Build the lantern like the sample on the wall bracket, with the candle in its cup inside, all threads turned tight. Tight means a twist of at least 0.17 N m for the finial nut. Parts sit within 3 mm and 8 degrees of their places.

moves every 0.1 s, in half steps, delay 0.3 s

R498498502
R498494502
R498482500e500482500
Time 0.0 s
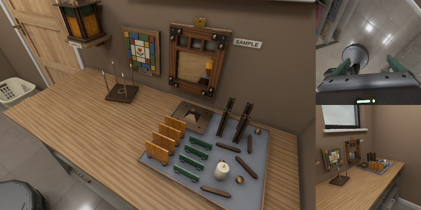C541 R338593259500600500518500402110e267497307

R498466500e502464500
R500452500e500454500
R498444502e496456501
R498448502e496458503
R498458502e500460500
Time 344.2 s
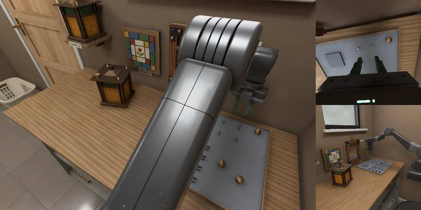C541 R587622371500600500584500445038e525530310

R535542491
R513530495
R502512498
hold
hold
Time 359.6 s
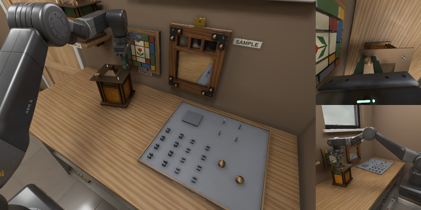C541 R456605446500600500473500404024e426528360

R498504498502610500510
R497504496500570502508
hold
R500500498
hold
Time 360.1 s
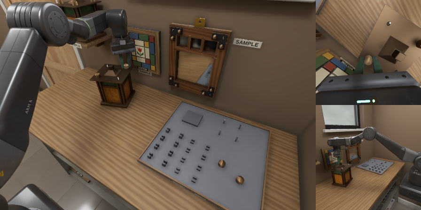C541 R456605446500600500404500472024e426528360

hold
hold
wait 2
R502498498500452498500
R501498496500404498500
R499498496500384500500
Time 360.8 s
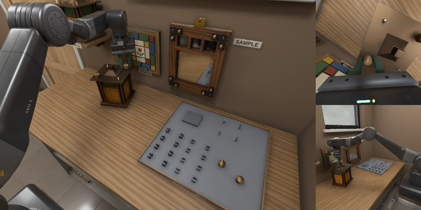C541 R456605446500600500403500476032e426528360

R499496496500382500500
R502496498500382500500
R502496498500382500500
R501498496500382500500
R501498496500382500500
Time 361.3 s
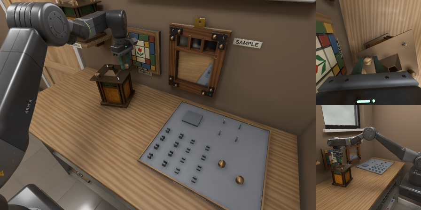C541 R456605446500600500457500410032e426528360

R501496496500382500500
R502498498500382500500
R500498498500382500500
R500498498500390500468
R499496496500430500500
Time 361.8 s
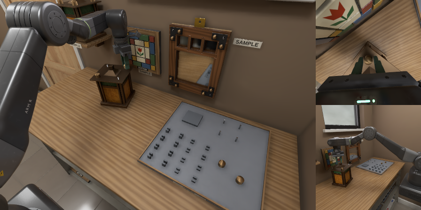C541 R456605446500600500560500420032e426528359

hold
hold
R500498498
hold
hold
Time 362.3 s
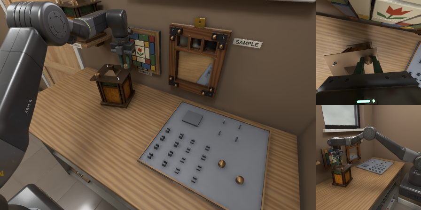C541 R456605446500600500596500472024e426528359

hold
R500498498500548500500
R500498498500596500500
R500498498500616500500
R500498498500618500500
R500498498502618500500
R500498498502618500500
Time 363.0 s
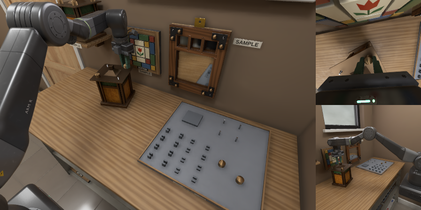C541 R456605446500600500574500433024e426528360

R500498498500618502500
R501498496500618502500
R501498496502618500500
R501498496500618500500
R499498496500618500500
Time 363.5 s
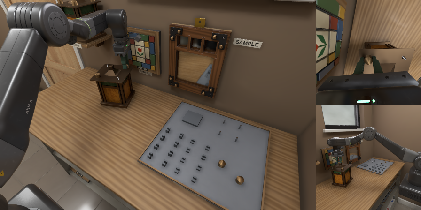C541 R456605446500600500474500403024e426528360

R499498494500610500510
R499498494500570500508
R499498494500526500500
hold
hold
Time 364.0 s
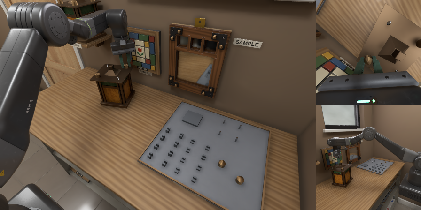C541 R456605447500600500406500465024e426528360

hold
hold
hold
hold
R502498498500454500500
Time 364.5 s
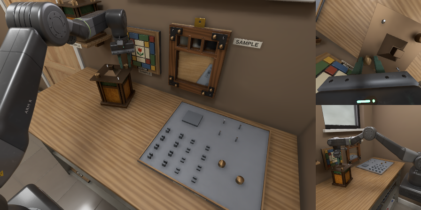C541 R456605446500600500403500476032e426528360

R502498498500406500500
R501498496500386500500
R501498496500384500500
R500498498500384500500
R500498498500384500500
R499498496500384500500
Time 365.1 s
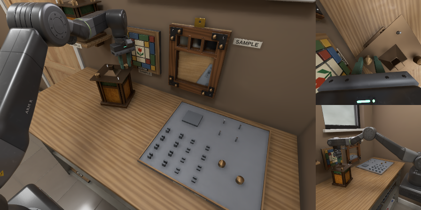C541 R456605446500600500429500429032e426528360

R501496496500384500500
R502498498500384500500
R502498498500384500500
R499498496500384500500
R499498496500384500500
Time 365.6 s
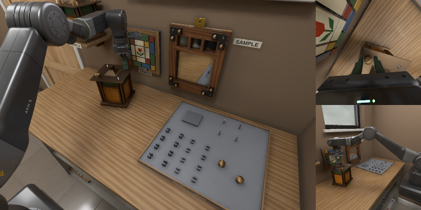C541 R456605446500600500528500404032e426528360

R502498498500384500500
R502498498500384500500
R502498498500384500500
R499498496500384500500
R499498496500384500500
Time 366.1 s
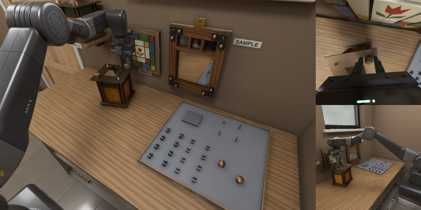C541 R456605446500600500598500479032e426528360

R500496498502384498500
R502498498502384498500
R501498496500384500500
R501498496500386500500
R500498498500392500468
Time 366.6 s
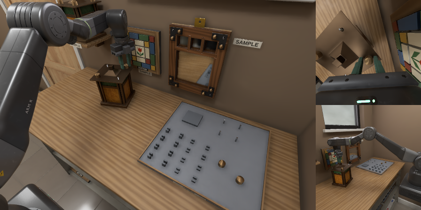C541 R456605446500600500573500569032e426528360

R500498498500432500500
R502498498500474500500
hold
hold
hold
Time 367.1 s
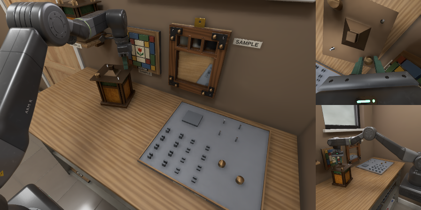C541 R456605446500600500478500598032e426528360

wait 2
R502498498500548500500
R502498498500596500500
R501498496500614500500
R501498496500616500500
R501498496500616500500
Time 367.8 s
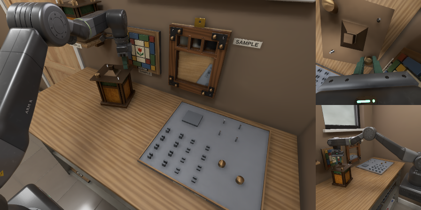C541 R456605446500600500489500599024e426528360

R501498496500616500500
R501498494500616500500
R501498494500616500500
R499498494500616500500
R499498494500616500500
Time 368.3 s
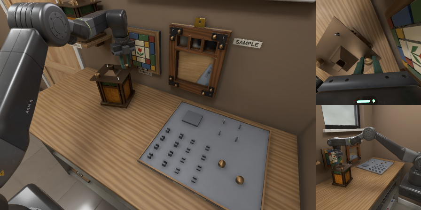C541 R456605447500600500587500549024e426528360

R499498494500616502500
R499498494500616502500
R497498495500616502500
R497498495500616502500
R497498495500616502500
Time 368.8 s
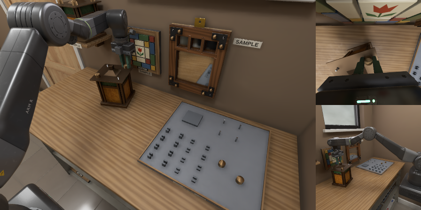C541 R457605447500600501584500446024e426528360

R497498495500616502500
R495498495500616502500
R495498497500616502500
R495498497500616502500
R495498497502616502500
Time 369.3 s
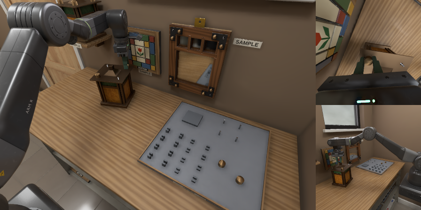C541 R457605446501600500493500400024e426528360

R495498497502616500500
R496498499500608500510
R498498498500568500508
hold
hold
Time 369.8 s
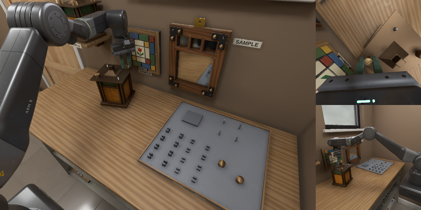C541 R457605446500600500409500458024e426528360

hold
hold
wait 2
R499496496500454500500
R499496496500406500500
R500498498500386500500
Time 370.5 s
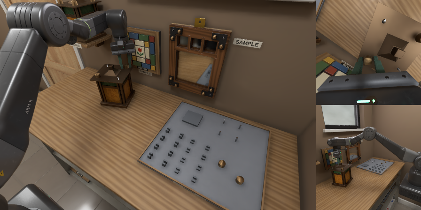C541 R456605446500600500403500476032e426528360

R502498498500384500500
R502498498500384500500
R501498496500384500500
R499498496500384500500
R500498498500384500500
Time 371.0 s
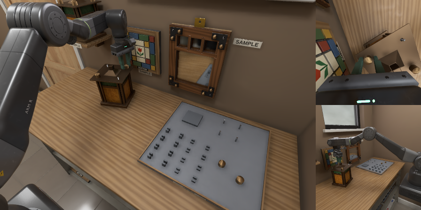C541 R456605446500600500446500416032e426528360

R502498498500384500500
R501498496500384500500
R501498496500384500500
R500498498500384500500
R500498498500384500500
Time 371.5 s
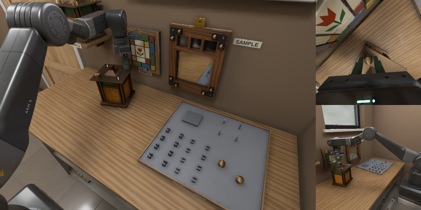C541 R456605446500600500548500412032e426528360

R501498496500384500500
R501498496500384500500
R502498498500384500500
R500498498500384498500
R500498498502384498500
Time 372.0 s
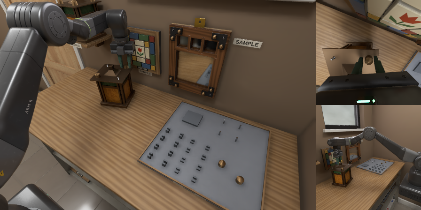C541 R456605446500600500599500490032e426528360

R500496498500384500500
R501496496500386500500
R501498496500386500500
R501498496500392500468
R500498498500430500500
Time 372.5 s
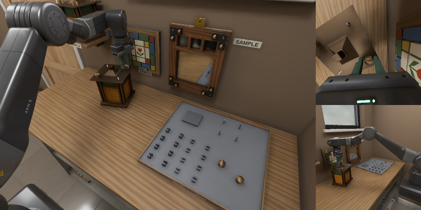C541 R456605446500600500547500588032e426528360

hold
hold
hold
hold
R501498496500548500500
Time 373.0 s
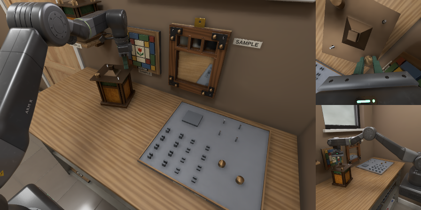C541 R456605446500600500476500597024e426528360

R501498496500594500500
R501498496500614500500
R501498496500616500500
R501498496500616500500
R501498496500616500500
R499498494500618500500
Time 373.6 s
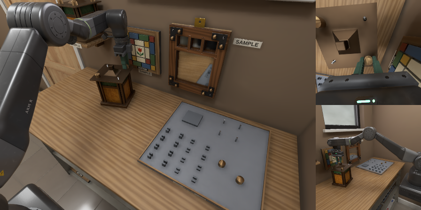C541 R456605446500600500531500595024e426528360

R499498494502618500500
R499498494500616500500
R499498494500616500500
R499498494500616502500
R499498494500616502500
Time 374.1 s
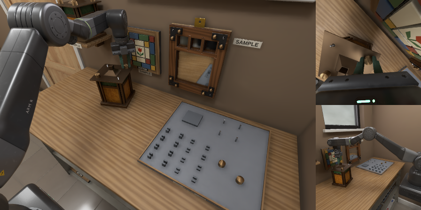C541 R456605447500600501598500518024e426528360

R497498495500616502500
R497498495500616502500
R497498495500616502500
R497498495500618502500
R497498495500618502500
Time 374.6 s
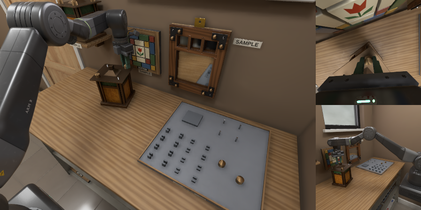C541 R457605446501600501571500430024e426528360

R497498496502616502500
R495498497502616502500
R495498497502616502500
R497498496502616502500
R498498498500608500510
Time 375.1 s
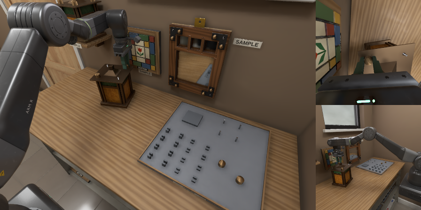C541 R457605446501600500472500404024e426528360

R498498498500570500508
hold
hold
hold
hold
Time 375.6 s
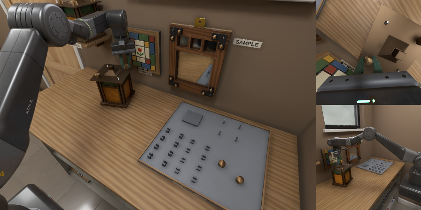C541 R456605446500600500403500475024e426529360

hold
hold
R501498496500454500500
R499498496500406500500
R500498498500386500500
R500498498500384500500
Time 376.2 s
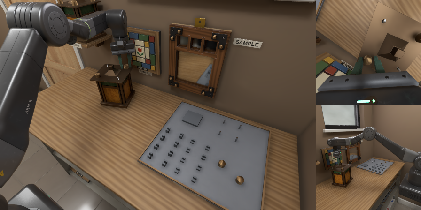C541 R456605446500600500403500476032e426528360

R502498498500384500500
R501498496500384500500
R501498496500384500500
R502498498500384500500
R502498498500384500500
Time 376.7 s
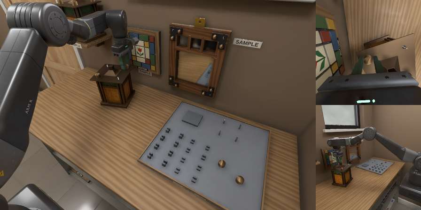C541 R456605446500600500455500411032e426528360

R499498496500384500500
R499496496500384500500
R500496498500384500500
R502498498500384500500
R502500498500384500500
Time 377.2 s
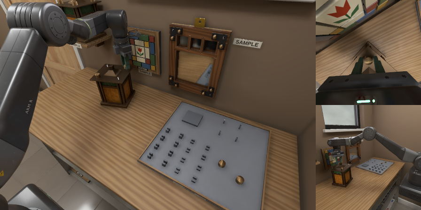C541 R456605446500600500566500425032e426528360

R501498496500384500500
R499498496500384500500
R500498498502384500500
R500498498502384500500
R501498496500384498500
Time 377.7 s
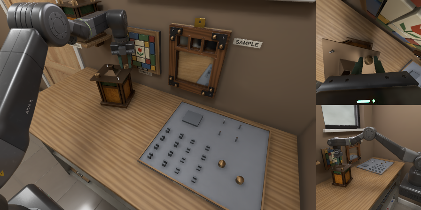C541 R456605446500600500598500522032e426528360

R501498496500384498500
R500498498500384500500
R502498498500392500468
R502498498500432500500
hold
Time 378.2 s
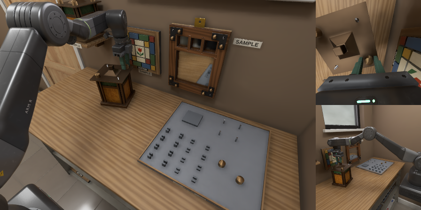C541 R456605446500600500527500596032e426528360

hold
hold
hold
hold
hold
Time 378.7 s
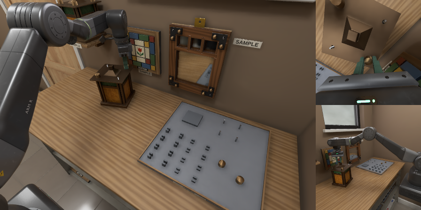C541 R456605446500600500477500597024e426529360

R499498496500546500500
R499498496500594500500
R499498496500614500500
R501498496500616500500
R501498496500616500500
R501498496502616500500
R499498496502616500500
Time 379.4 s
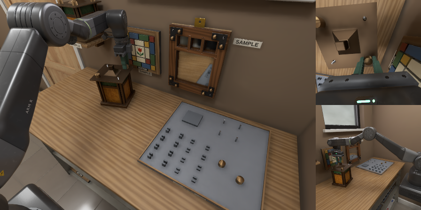C541 R456605446500600500520500598024e426528360

R499498494500616500500
R499498494500616500500
R499498494500616502500
R499498494500616502500
R499498494500616502500
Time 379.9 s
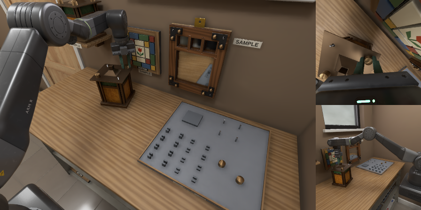C541 R456605447500600500598500519024e426528360

R497498495500616502500
R497498495500616502500
R497498495500616502500
R497498495500616502500
R497498496500616502500
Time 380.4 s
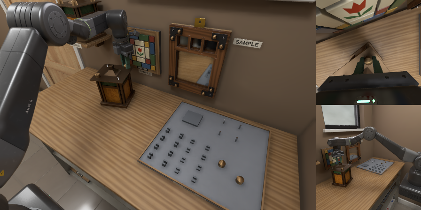C541 R457605446501600501571500430024e426528360

R497498496502616502500
R497498496502616502500
R497498496502616502500
R497498496502616502500
R498498498500608500510
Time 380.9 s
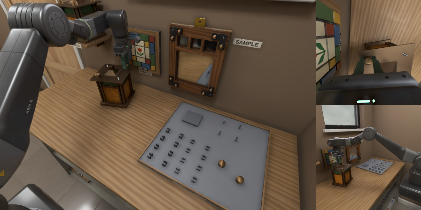C541 R457605446501600500462500407024e426529360

R498498498500568500508
hold
R498498498
R499498496500500500500
hold
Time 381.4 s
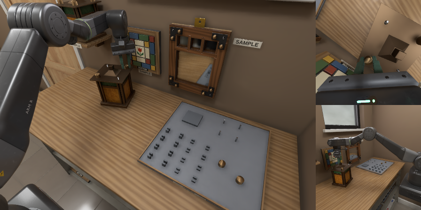C541 R456605446500600500403500475024e426529360

hold
R502498498
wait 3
R500498498500452500500
R500498498500406500500
R499498496500386500500
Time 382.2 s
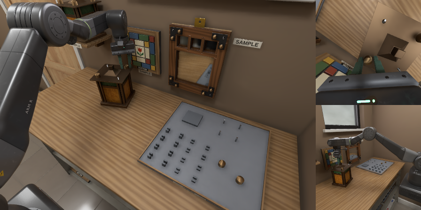C541 R456605446500600500403500477032e426528360

R501498496500384500500
R502498498500384500500
R502498498500384500500
R502498498500384500500
R499496496500384500500
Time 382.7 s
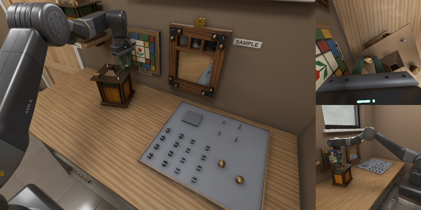C541 R456605446500600500437500422032e426528360

R499498496500384500500
R500498498500384500500
R502498498500384500500
R501498496500384500500
R501498496500384500500
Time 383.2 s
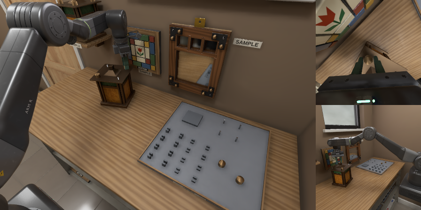C541 R456605446500600500539500408032e426528360

R502498498500384500500
R500498498500384500500
R499498496500386500500
R499498496500386500500
R502498498500384500500
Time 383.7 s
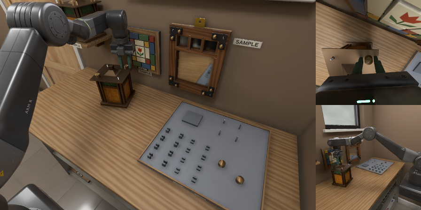C541 R456605446500600500600500501032e426528360

R502498498502384500500
R502498498502384500500
R499496496500384498500
R499498496500392498468
R500498498500432500500
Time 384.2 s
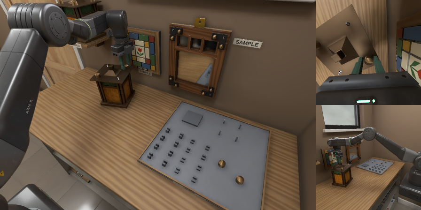C541 R456606446500600500557500582032e426528360

R502498498500474500500
hold
hold
hold
hold
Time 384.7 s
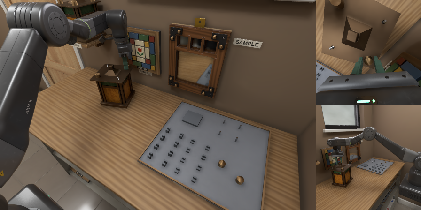C541 R456605446500600500476500597026e426529360

hold
R502498498502544500500
R502498498502588502500
R501498496500606502500
R501498496500608500500
R501498496500608500500
R501498496500608500500
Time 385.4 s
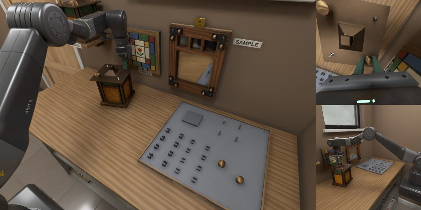C541 R456605446500600500508500600024e426528360

R501498494500608500500
R499498494500608500500
R499498494500608500500
R499498494500608500500
R499498494500608500500
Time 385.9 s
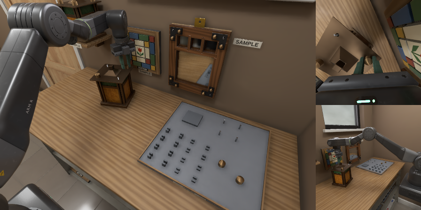C541 R456606447500600500588500548024e426529360

R499498494500608500500
R499498494500606502500
R497498495500606502500
R497498495500608502500
R497498495500608502500
